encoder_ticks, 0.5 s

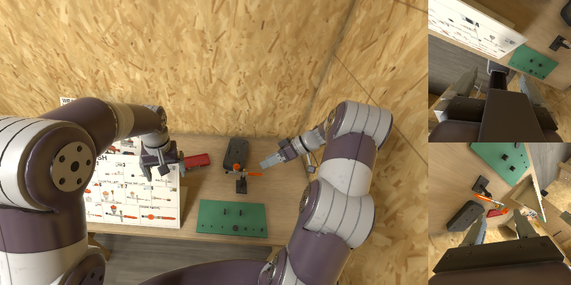R joints 36 36 15 90 -136 -67 80, 452 -295 214, 17 68 -72, -63 64 45, 60. L joints -19 15 6 107 0 53 19, 407 71 291, 0 0 -100, 0 -100 0, 94. Torso joints 795. Base. Camera 22 -16 812, 68 -12 -72, -17 -99 0
2457,2453,2217,3070,505,1282,2963,60,1836,2213,2112,3260,2048,2656,2260,94,795,0,0,2048

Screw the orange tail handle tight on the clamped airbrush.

done
